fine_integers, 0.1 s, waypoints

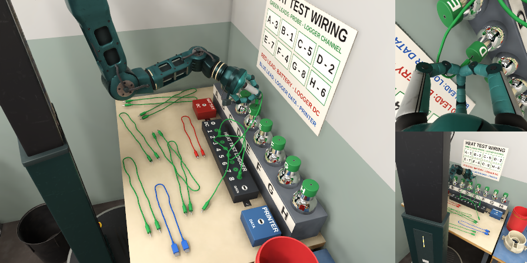R 547 -133 236, 71 -32 -63, 9 92 -37, 0, tips 0 -10 138, 4 2 135, -9 5 138. Base. Camera -55 -745 797, 39 65 -65, 86 -51 1
54685,-13347,23610,-799,23007,-4882,16,0,-977,13826,423,244,13533,-907,524,13840,0,0,0

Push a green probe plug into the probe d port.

54707,-13349,23397,-834,23018,-4869,2009,0,1316,11724,-1879,-1057,10931,1790,-1075,10739,5,0,-1
